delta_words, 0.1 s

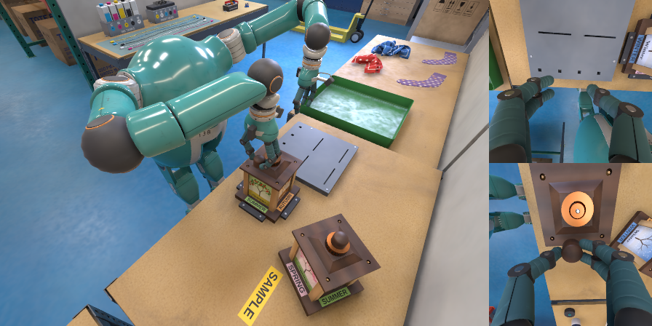R 42 453 439, 0 100 1, 79 1 -62, 23, tips 0 -20 145, 12 21 146, -12 20 146. L 214 472 731, -1 100 0, -61 -1 -79, 49, tips 0 34 145, 12 -33 146, -12 -33 147. Base. Camera 647, 1 73 68, 100 -1 0

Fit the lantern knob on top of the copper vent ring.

R right 20 up 23 away 16 ccw 22 tipright 1 close 15t500512496i500491498m500491497 L up 1 tipaway 0 open 1t500499500i500500500m500500500
